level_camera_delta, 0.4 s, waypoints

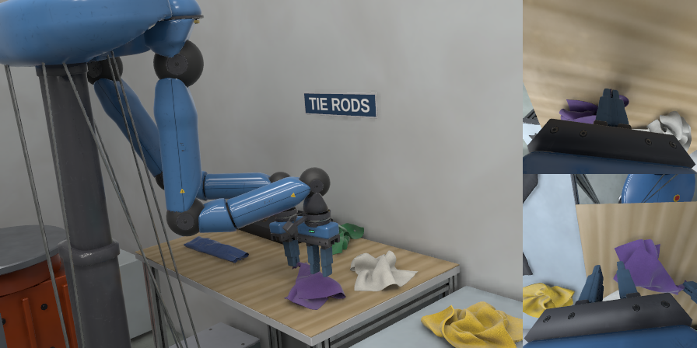R 96 572 1428, 0 100 0, -73 0 68, 27. L 34 625 1639, 8 99 -10, 79 0 61, 3. Base. Camera 1544, -2 22 98, 100 9 0

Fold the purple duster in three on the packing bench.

R466512535500509500497 L514491518481499485503
